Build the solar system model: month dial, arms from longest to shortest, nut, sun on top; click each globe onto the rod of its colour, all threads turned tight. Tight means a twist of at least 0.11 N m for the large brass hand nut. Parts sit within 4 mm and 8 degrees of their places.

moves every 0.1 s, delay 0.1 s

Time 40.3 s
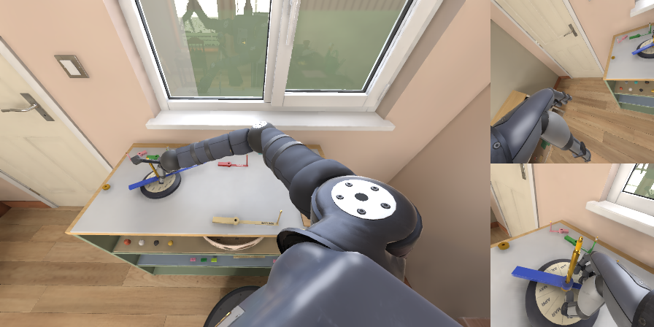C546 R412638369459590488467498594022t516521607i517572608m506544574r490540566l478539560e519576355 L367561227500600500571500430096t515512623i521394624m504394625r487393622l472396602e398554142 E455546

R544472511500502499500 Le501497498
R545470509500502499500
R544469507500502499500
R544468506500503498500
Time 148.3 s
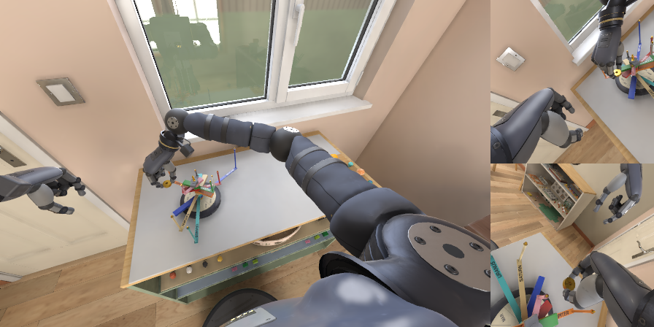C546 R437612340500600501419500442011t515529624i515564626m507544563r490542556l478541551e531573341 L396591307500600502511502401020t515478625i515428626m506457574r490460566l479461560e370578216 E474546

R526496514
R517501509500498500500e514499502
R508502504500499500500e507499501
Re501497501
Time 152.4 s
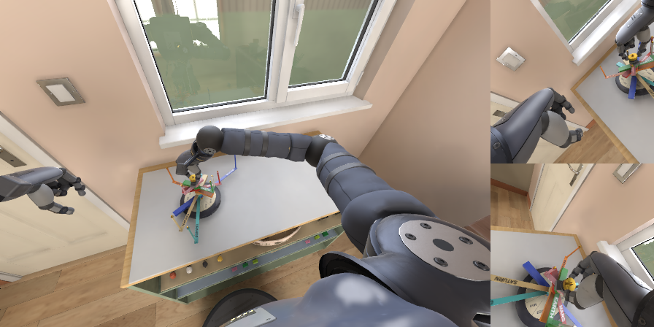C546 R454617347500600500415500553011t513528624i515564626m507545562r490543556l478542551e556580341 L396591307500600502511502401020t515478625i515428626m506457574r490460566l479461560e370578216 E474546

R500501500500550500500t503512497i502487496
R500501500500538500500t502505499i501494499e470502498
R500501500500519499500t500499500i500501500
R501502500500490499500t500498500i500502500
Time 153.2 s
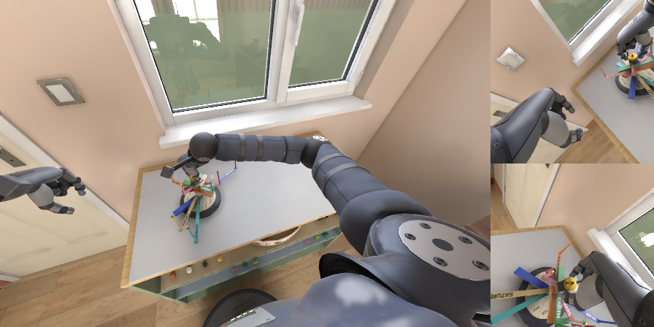C546 R454617347501600500419500559018t513524625i515569626m507545563r490543556l478542551e552581341 L396591307500600502511502401020t515478625i515428626m506457574r490460566l479461560e370578216 E474546

R500498501500452500500t502500500i500501500m500498507r500499504l500498504
R499499501499454501500m500500506r500497504l500500504
R500499501499455501500m500501505r500498504l500499504
R500499501499455501500t501502500i500497500r500499505l501499504
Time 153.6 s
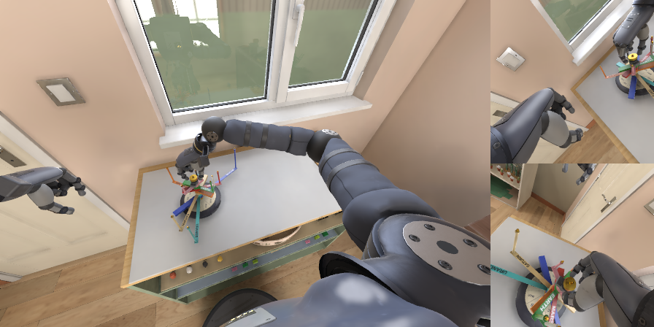C546 R455617348500600500400501492019t515523625i515571626m507543571r490540561l478540555e557576342 L396591307500600502511502401020t515478625i515428626m506457574r490460566l479461560e370578216 E474546

R500500500500452500500t500506500i500493500r500501504l501499503
R499500500500448500500
R499499499500458500500t500505500i500495499
R500499499500477501500t501502499i501494498
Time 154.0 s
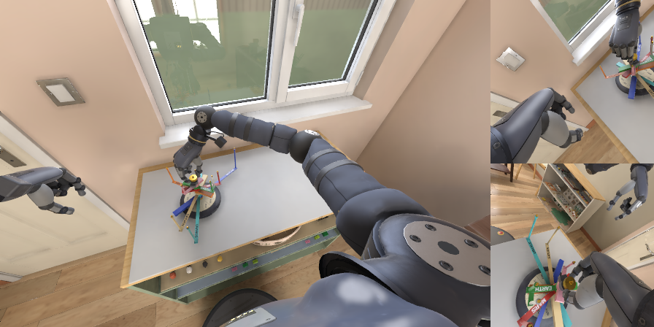C546 R454617348500600500430500429013t515527625i515566626m507544574r490540566l479539559e545577342 L396591307500600502511502401020t515478625i515428626m506457574r490460566l479461560e370578216 E474546

R501500500501506500500t500508497i501491497m500500498r500500498l500501498e508498501
R501500501501535500500t500512496i502489497m500500497r500500497l501500497
R501500501500548500500t500512497m500500497l501500497
R501499500500549501500m500500497r500500497l501501498
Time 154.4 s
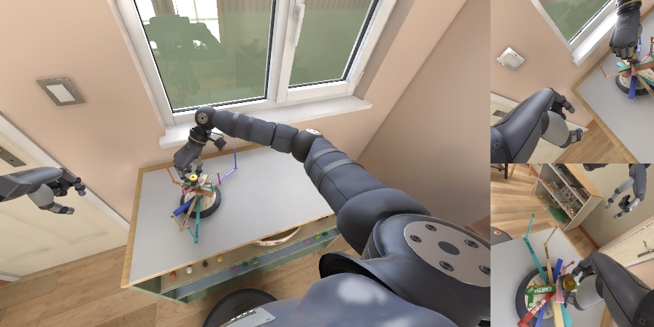C546 R454617348500600500412501453011t514528624i516564625m507544571r490540563l479539557e550577343 L396591307500600502511502401020t515478625i515428626m506457574r490460566l479461560e370578216 E474546

R501499500500547501500t502510498i501489497m500500497r500500497l500500498
R500500499500546501500t503510498m500500497l500500498e516507497
R500500499500546500500m500500497r500500497l500500498e506515495
R500499500500548500500
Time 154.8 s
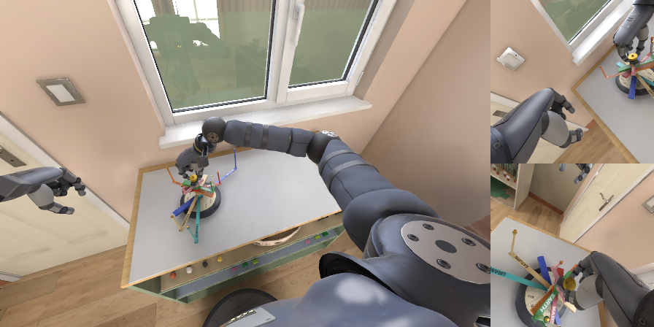C546 R455617348500600500401500511011t514528624i515564625m507544568r490540561l479539554e557578342 L396591307500600502511502401020t515478625i515428626m506457574r490460566l479461560e370578216 E474546

R500499500501550500500m500500497r500501497l500501498
R500500499501552500500
R500500499501555500500m500500497l500501498
R499499499501545500500t501506499i500495499m500500499l501500500
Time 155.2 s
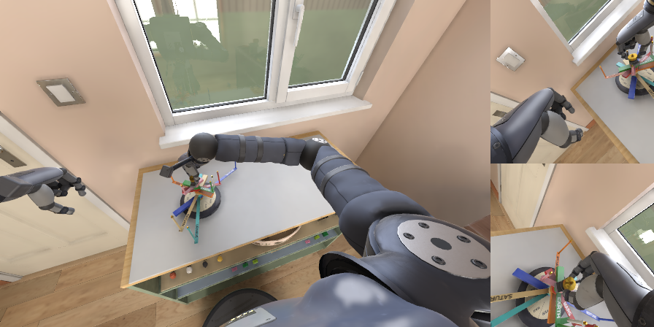C546 R455617348500600500443500582011t514528624i515564625m507544564r491541557l479541552e548584340 L396591307500600502511502401020t515478625i515428626m506457574r490460566l479461560e370578216 E474546

R499499499501525500500t499500500i501500500m500500502r500499501l500499501e478501498
R500500499500497500500t500499500i500502500m500500502
R501500500500468499500t501497500i500503500r500500501l500500501
R501500500500450499500t501496500i500503500
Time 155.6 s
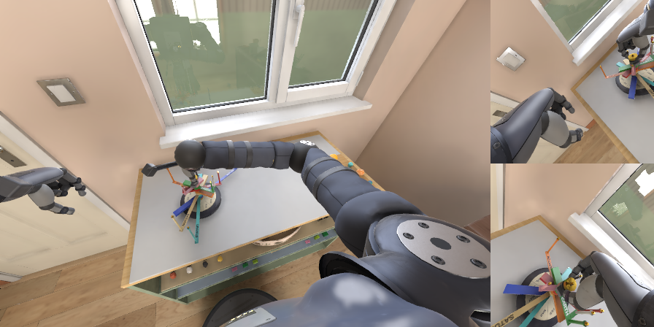C546 R455618348500600500444500583015t514526624i515567626m507544565r491540558l478540553e548584341 L397591307500600502511502401020t515478625i515428626m506457574r490460566l479461560e371578216 E474546

R501500500500446500500i500503500
R500500500500448500500e525482505
R500499501500451501500m500500504r500500502l500499502
R500498501499453501500m499500506r499500504l501498503
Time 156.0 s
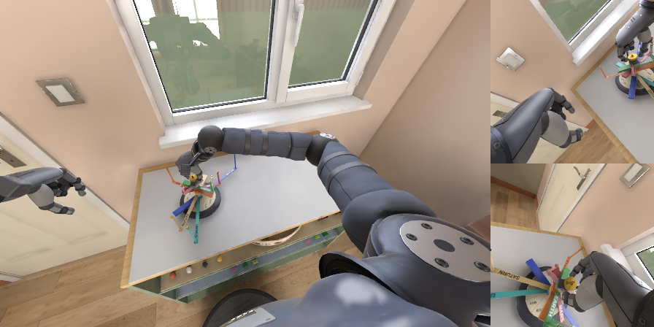C546 R455617348501600501404501529019t514523624i515570626m507544566r491541559l479540553e556579342 L396591307500600502511502401020t515478625i515428626m506457574r490460566l479461560e370578216 E474546

R500499500499455500500m499500506
R500499500500455500500t501500500m500500502l500500502
R499500500500453501500t501505500i500494500m500500503r500500504l500501504
R499500500500449500500m500500503
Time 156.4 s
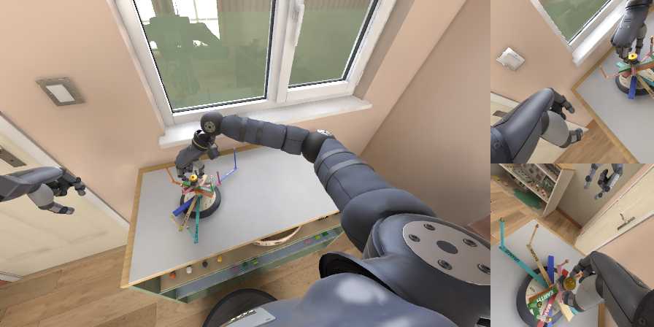C546 R455617348501600501407501462019t515523624i515570626m506544571r490540563l479539557e554577342 L396591307500600502511502401020t515478625i515428626m506457574r490460566l479461560e370578216 E474546

R499500500500454500500t500505500i500494500
R500499500500472501500t500502500i500498499
R501500500500500500500t500504499i501494498m500500499l500500499
R502500500501530500500t500509497i501490497m500500497r500500497l500500497
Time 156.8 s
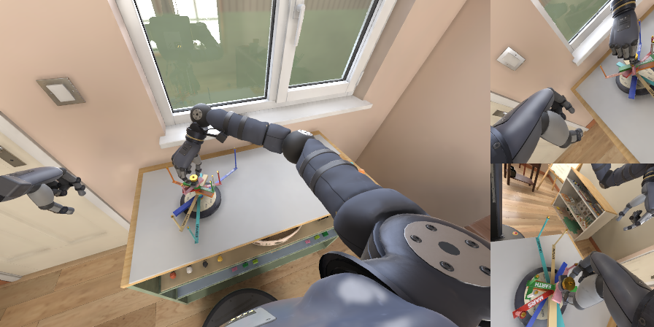C546 R455617348500600500435500424013t515526625i515566625m506544574r490540566l479539560e541577342 L397591307500600502511502401020t515478625i515428626m506457574r490460566l479461560e371578216 E474546

R502500500500547500500t501508498i501492498l501500497e541501502
R502499499500549501500t503509498i501491498m500500497r500500497
R501499499500546501500t504509498i502490497m500500497r500500497l501501498
R500500498500545501500t504509498i502488497m500500497l500500498e518500499
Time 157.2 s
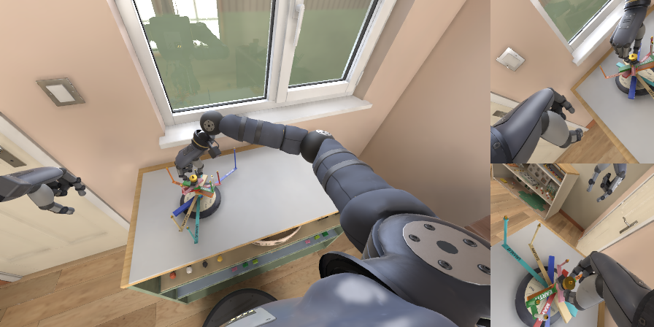C546 R455617348500600501403500474012t513528624i515565625m506544571r490540563l479539557e553577342 L396591307500600502511502401020t515478625i515428626m506457574r490460566l479461560e370578215 E474546

R500499498500546500500m500500497r500500497l500500498
R500499498500546500500t503510498m500500497r500500497l500500498
R500499498500547501500t504510498m500500497l500501498
R499499498500549501500m500500497r500501497l500501498
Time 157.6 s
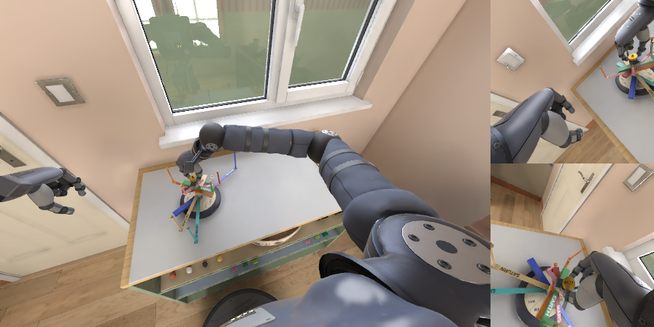C546 R455617348501600500408501540011t514528624i515565625m507544567r490540559l479540554e557577342 L396591307500600502511502401020t515478625i515428626m506457574r490460566l479461560e370578215 E474546

R499499498501553500500
R499499498501550500500m500501498l500501498
R498499498501531501500
Ri501490497m500501498r500501499
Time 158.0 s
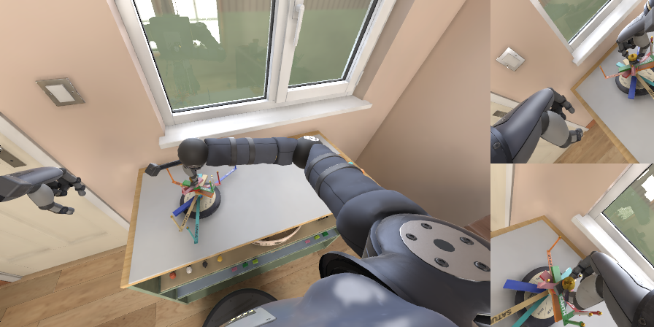C546 R455617348500600500456500590012t514528624i515564625m507544564r490541557l478541552e546581341 L396591307500600502511502401020t515478625i515428626m506457574r490460566l479461560e370578216 E474546

hold
hold
R498499498500503500500t503508498i501493498
R498499498500501500500t500502500i500498500
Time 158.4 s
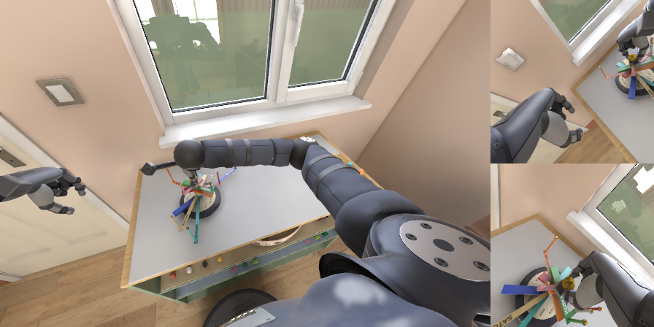C546 R455617348500600500461500592012t514527624i515564625m507545562r490542556l478541551e543582341 L396591307500600502511502401020t515478625i515428626m506457574r490460566l479461560e370578216 E474546

R498499498500484500500t500499500i500501500m500500501
R499499499500465500500t500498500i500502500
R500499499500456500500t500496500i500502500
R501499500500455501500t500496500i500503500e529491502
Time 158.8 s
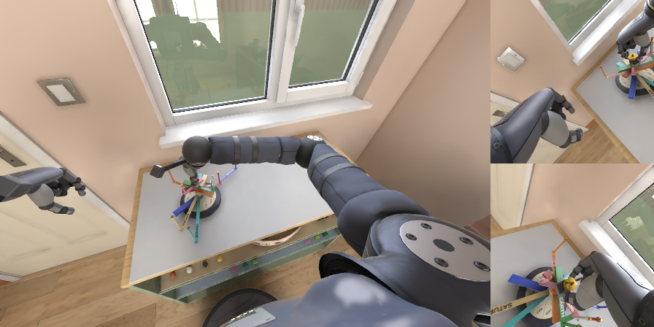C546 R455617348501600500434501575015t514526624i515567625m507545563r490542556l478541551e549581341 L396591307500600502511502401020t515478625i515428626m506457574r490460566l479461560e371578216 E474546

R500499500500455501500t500498500
R500499500500454501500t501499500m500499502r500499502l500499501
R500500501500454501500t501500500i500501500m500499505r500497503l501497503
R500499501500455501500t501505500i500495500m500499511r500499509l501498508
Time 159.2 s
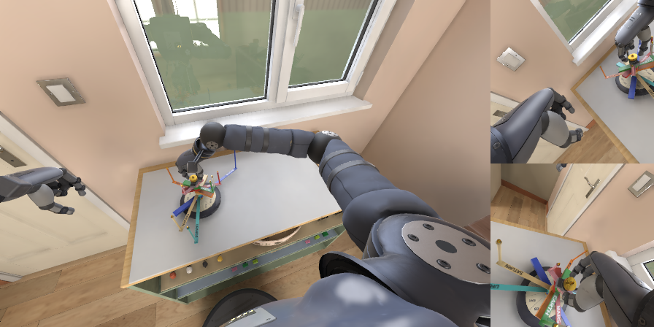C546 R455617347501600501401501516019t514523624i515569625m507544564r490541557l478541552e558577342 L396591307500600502511502401020t515478625i515428626m506457574r490460566l479461560e370578216 E474546

R500499501500455500500
R500500500500457500500t501505500i500494500l500500505
R500500499499470501500t501500500i500497499
R500500499500489500500t500504499i501493498m500500499
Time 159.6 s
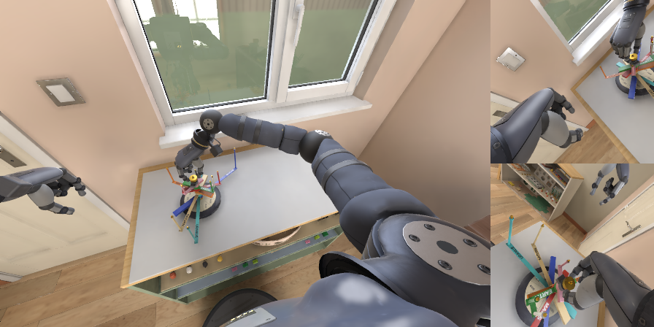C546 R455617348500600500410500456014t515527625i515567626m507544574r490541565l479539559e552577342 L396591307500600502511502401020t515478625i515428626m506457574r490460566l479461560e370578215 E474546

R501500499500515500500t501510498i502490497m500500497r500500497l501500497
R501500500500536500500
R501500499500544500500t502509498i501492498m500500497
R501500499500545500500t502509498i501491498m500500497r500500497l501500497e513510496
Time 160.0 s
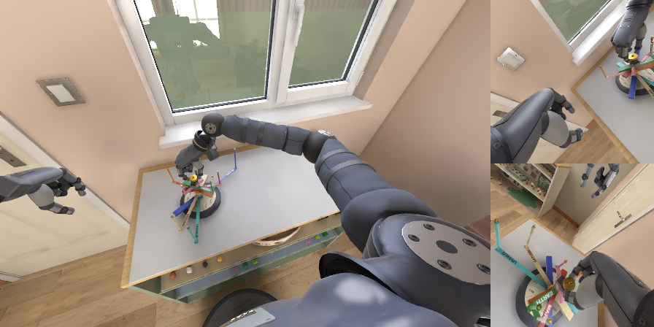C546 R455617348500600500401500483012t514528624i515566625m507544572r490541563l479539557e555577342 L396591307500600502511502401020t515478625i515428626m506457574r490460566l479461560e370578216 E474546

R500500499500546500500t502510497i501489497m500500497
R500500499500548500500i502488497m500500497r500500497
R500500499501550500500m500500497r499500497l500500498
R500500499501553500500t503509498m500500497
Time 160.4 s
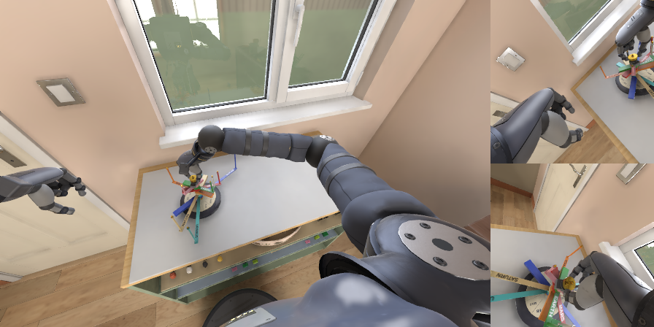C546 R455618348501600500413501549012t514528624i515566625m507544568r491540560l480539554e557581341 L396591307500600502511502401020t515478625i515428626m506457574r490460566l479461560e370578215 E474546

R499499499501554501500t502508498i501490497r500500498
R499499499501538501500t501503499i500496499m500500501r501500500
Rt499500500i500501500r501500501l501500501
R500500499500485499500t500499500i500503500
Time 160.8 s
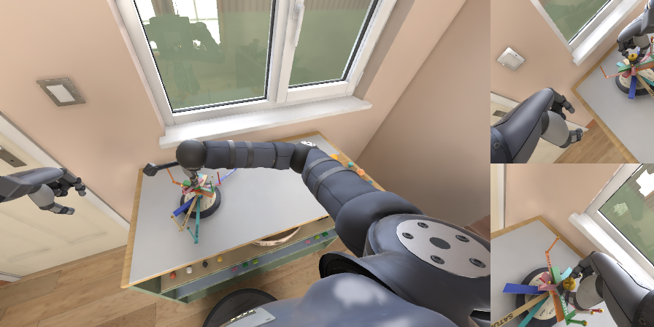C546 R455618348499600500459499591014t513527624i515566625m507544567r491540559l479539553e544585340 L397591307500600502511502401020t515478625i515428626m506457574r490460566l479461560e371578216 E474546

R500500499500459499500t501498500i500504500
R501499500500448500500t501498500
R501499501500446500500t501498500m500500502r499500502l500500502e529486504
R500499501500449501500t501498500m500500504r499500503
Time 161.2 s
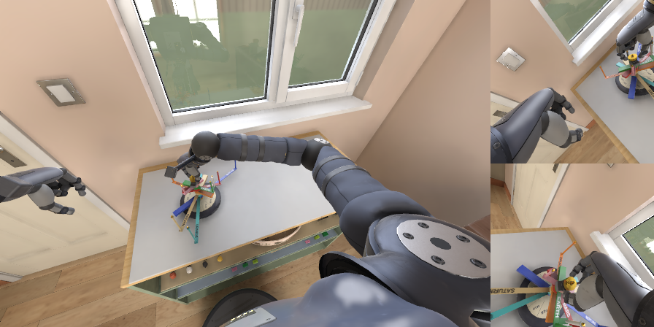C546 R455618347501600500415501553017t514525624i515570625m507544568r491540559l480539554e553583341 L396591307500600502511502401020t515478625i515428626m506457574r490460566l479461560e370578216 E474546

R499499501500453501500m499500505r499500504l499501504
R500500500500455501500t501504500i500495500m499500505r500500505l500500504
R500499500500454501500r500500504
R500499500500455500500i500495500
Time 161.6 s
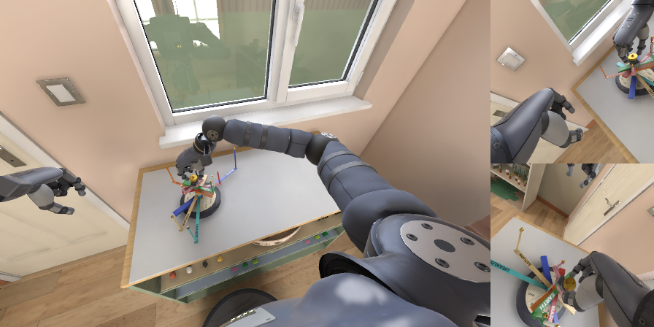C546 R455617348500600501401500486015t515526624i515568626m506544573r490540565l479539558e557579342 L396591307500600502511502401020t515478625i515428626m506457574r490460566l479461560e370578216 E474546

R499499500500468500500t500503501i500499500l500500501
Rt500502500i501495499
R501500500500512500500t500508498i501492498m500500498r500501498l500501498e510497501
R501500500500534500500t500510497i501490497m500500497r500500497l501500497
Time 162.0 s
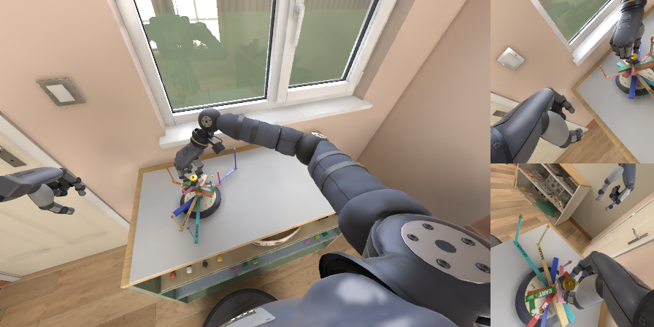C546 R455617348500600500412500453014t515526625i516566625m506544574r490540566l479539560e550579342 L396591307500600502511502401020t515478625i515428626m506457574r490460566l479461560e371578216 E474546

R501500500500544500500m500500497l501500497e522504498
R501500499500546501500t502508498m500500497r500500497l501500497e513515494
R500500500500548501500t502509497i501489497m500500497r500500497
R500500500500549500500m500500497l500500498
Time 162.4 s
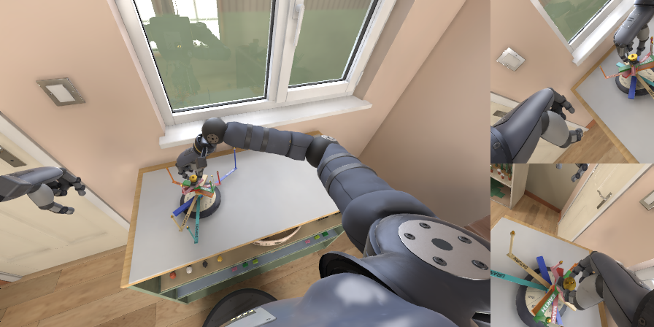C546 R455618348500600500403500524012t514528624i515566625m506544570r490540562l479539555e557582341 L396591307500600502511502401020t515478625i515428626m506457574r490460566l479461560e370578216 E474546

R500499499500550500500t502510498m500500497r500500497l500500498
R500499499500553500500m500500497l500500498
R500499499501553500500t502508499i501491498
R500499499501538500500t501503499i501497499m500500501r500500501l500500501
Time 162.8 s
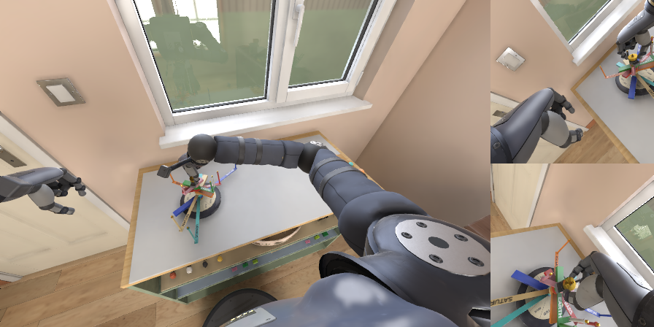C546 R455618348499600500447500585013t515527624i515566625m506544566r491540559l479539553e547586339 L396591307500600502511502401020t515478625i515428626m506457574r490460566l479461560e370578215 E474546

Rt500500499i500501500
R500500500500485499500t500498499i500502500
R501500500500459499500t500498500i500502500
R502500501500448499500
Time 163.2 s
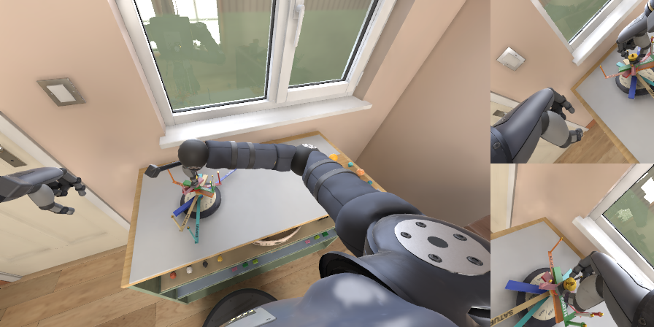C546 R455618348500600501443499582015t515526624i515567625m506544568r491540560l479540554e546587339 L397591307500600502511502401020t515478625i515428626m506457574r490460566l479461560e371578216 E474546

R501500500500446499500i500502500m500500502r500500502l500500501e529484505
R500500500499448500500l500500502
R499499500499451501500t501499500m500500502
R500499501499452501500t501504500i500496500m500500505r499500504l500500504
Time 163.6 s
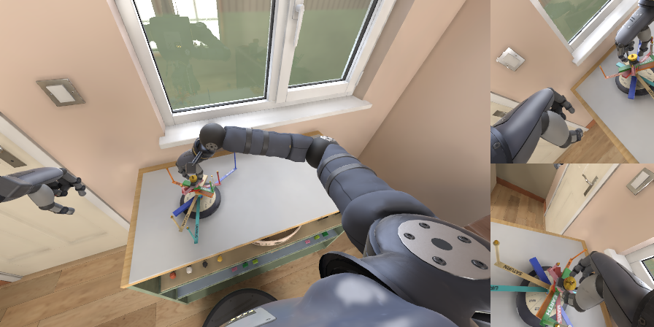C546 R455618347501600501401501510018t515524624i515570625m506544570r491540562l479539556e557580341 L396591307500600502511502401020t515478625i515428626m506457574r490460566l479461560e370578216 E474546

R500499501500453501500
R500500500500456501500i500496500
R499500500500470500500t500503500i499500500
R499500500500489500500i500496499
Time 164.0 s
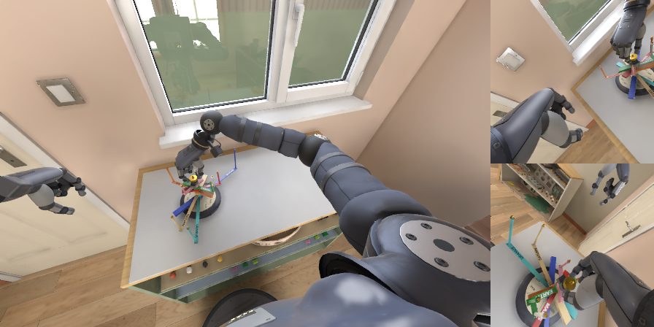C546 R455618348500600500410500456014t516527624i515568626m506544574r490540566l478539559e552580342 L396591307500600502511502401020t515478625i515428626m506457574r490460566l479461560e370578215 E474546

R500499500500515500500t500507498i501492498m500500498r500501498l501500498
R501500499500536500500t500509498i501490498m500500497r500500497e523496501
R501500499500545500500t501506499i501495499m500500497l501500497e523500499
R501499499500546501500t503506499i501495499m500500497r500500497
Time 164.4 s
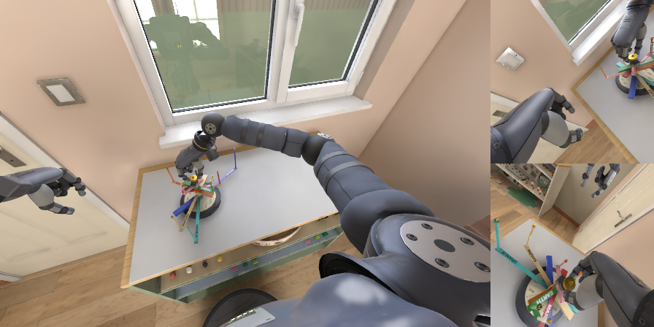C546 R455617348501600500400501492012t514528624i515566625m506544571r490540563l479539557e556579342 L396591307500600502511502401020t515478625i515428626m506457574r490460566l479461560e370578216 E474546

R500500500500547501500t503507498i501493498m500500497r500500497l501500498
R500500500500549500500t502508498i501491498m500500497l500500498
R500500500500551500500t502509497i501490497m500500497r500500497l500500498
R499500500500553500500m500500497l500500498
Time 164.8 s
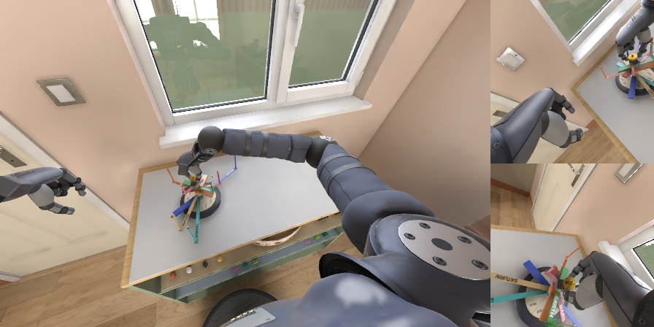C546 R455618348500600500414500552011t515529624i516565625m506544568r490540561l479540555e557581341 L396591307500600502511502401020t515478625i515428626m506457574r490460566l479461560e370578216 E474546

R499499500500551500500t502510498i501489497m500500497r500501497l500501498
R500499499501533500500m500500497l500501498
R500499499501513500500
hold
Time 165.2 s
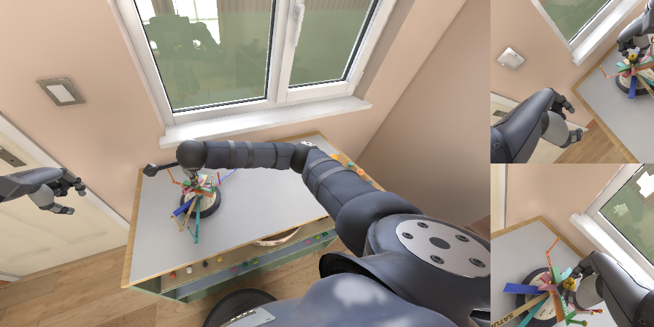C546 R455617348499600501457499590011t515528624i515565625m507544564r490541558l478541552e545585340 L397591307500600502511502401020t515478625i515428626m506457574r490460566l479461560e371578216 E474546

Rm500501499r500501499l500501499
Rt502508498i501493498
R500500500500502499500t500503499i500497499
R500500500500500499500t500499500i500501500m500499501r500499501l500499501
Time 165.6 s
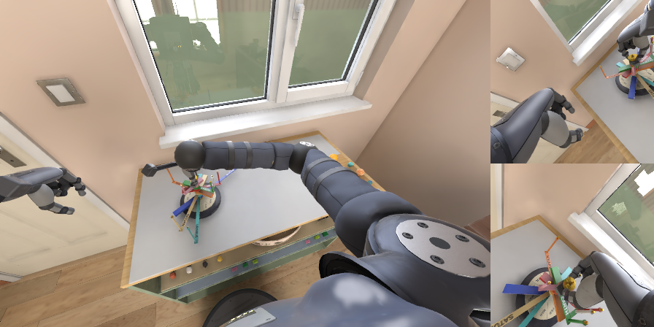C546 R455617348499600501458499591012t515529624i515565625m507545563r490541557l478541551e544585340 L396591307500600502511502401020t515478625i515428626m506457574r490460566l479461560e370578216 E474546

R501500500500480500500t500498500i500502500
R501500500499458500500t500497500i500503500
R502500500499449500500t500497500e535488504
R501500501500447500500e528483505
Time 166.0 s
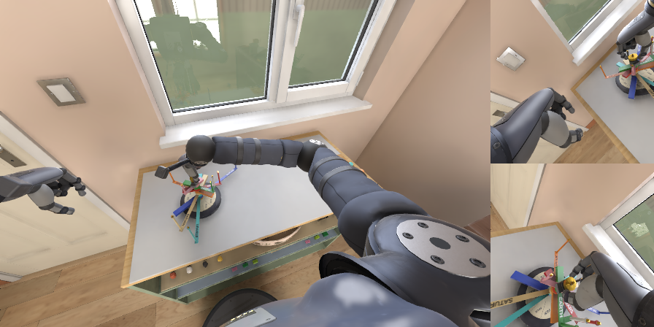C546 R455618347501600500427501568016t515526624i515568625m507544564r490540558l478540552e550584340 L396591307500600502511502401020t515478625i515428626m506457574r490460566l479461560e370578216 E474546

R500500501500449501500
R499499500500452501500t500499500
R500499500500454501500t500505500i500496500m500500510r500500508l501499507
R500499501499454501500
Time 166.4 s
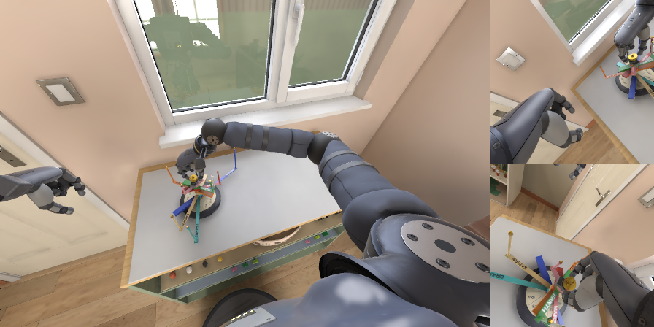C546 R455617348501600501400501501017t515524624i515569625m507544564r490540558l478540553e558578342 L396591307500600502511502401020t515478625i515428626m506457574r490460566l479461560e370578216 E474546

R500500501499458501500i500499500r500500507l501499506
R500500500500472500500t500501500i500498500
R500500499500492500500t500504499i501494499m500500499r500500499l500500499
R500499499500517500500t501509498i502490498m500500497r500500497l501500497
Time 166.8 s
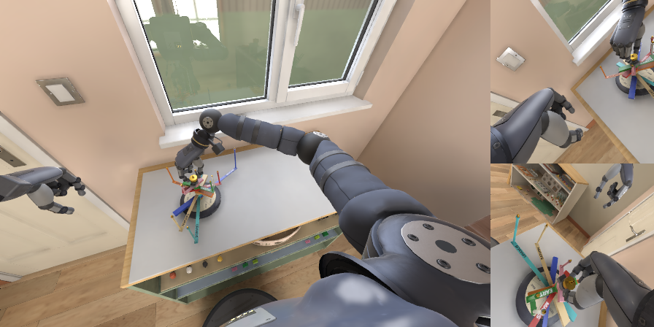C546 R455617348500600500411500454013t515528624i515567625m507543574r490540566l479539560e551578342 L396591307500600502511502401020t515478625i515428626m506457574r490460566l479461560e371578216 E474546

R501500500501537500500t501510497i502490497
R501500499501544500500t501512497i501489497m500500497r500500497l501501497
R501499499500545501500t502511497m500500497r500500497
R500499500500546501500m500500497r500500497l500500498
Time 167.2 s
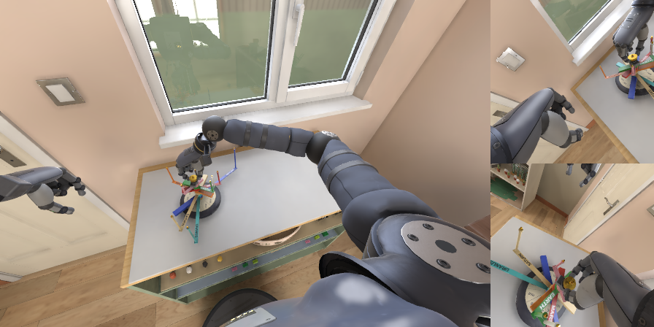C546 R455617348500600500401500512010t514529624i515565625m507544570r490540562l479540556e558578342 L396591307500600502511502401020t515478625i515428626m506457574r490460566l479461560e370578216 E474546

R500500500500547500500m500500497r500500497l500500498
R500500500500549500500
R500499500500552500500m500500497r500501497l500501498
R500499500500552500500t502508498i501491498
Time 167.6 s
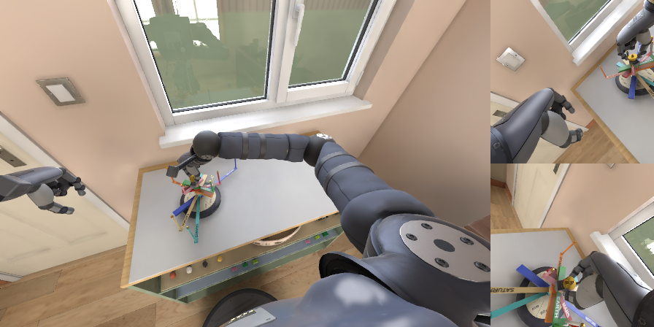C546 R455617348500600500434500575010t515529624i515565625m507544566r491540559l479540553e551581341 L396591307500600502511502401020t515478625i515428626m506457574r490460566l479461560e370578216 E474546

R500499500501537500500t500503499i500497499m499500500r499500500l501500500
Rt500499500i500501500m500500502r500499502l500499501
R500500500500485499500t500499500i500502500
R500500500499459499500t500498500i500503500
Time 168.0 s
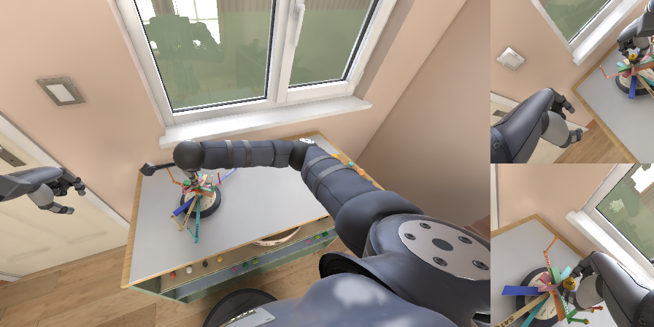C546 R455617348500600501459499591013t514528624i515566625m507544566r490540559l479540553e544583341 L397591307500600502511502401020t515478625i515428626m506457574r490460566l479461560e371578216 E474546

R501500500499447500500t500498500i500503500e536490503
R501500500500446501500t500498500e532483504
R500500500500449501500
R500499501500452501500t500498500m500500503r500500502l500500503
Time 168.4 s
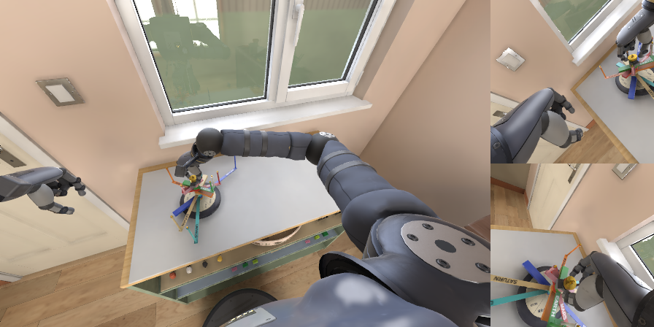C546 R455618347501600501405501531017t515525624i515570625m507544567r491540560l479539554e557577342 L396591307500600502511502401020t515478625i515428626m506457574r490460566l479461560e370578216 E474546

R500499501499454501500t500504500i500495500m499500507r499501506l500500506
R500499501499455500500
R499499500500456500500i500495500
R499499500500468501500t501500500i500497499
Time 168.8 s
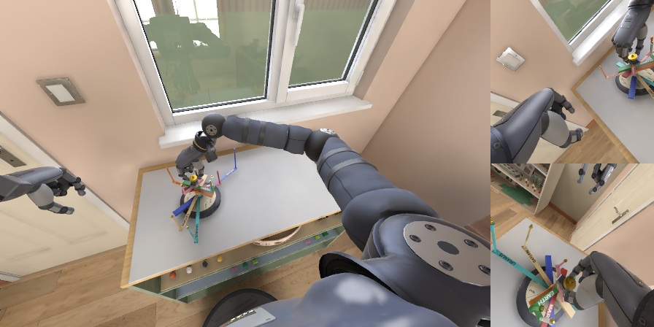C546 R455617348501600500404501472013t515528624i515567626m506543573r490540565l478539559e556576343 L396591307500600502511502401020t515478625i515428626m506457574r490460566l479461560e370578216 E474546

R500500499500485501500t501504499i501494498m500500499r500500499l501500499
R501500500500509500500t500509497i501491497m500500497r500500497l501500497
R501500500500531500500t500511497i501491498
R501500499500543500500i501491498m500500497r500500497l501500497
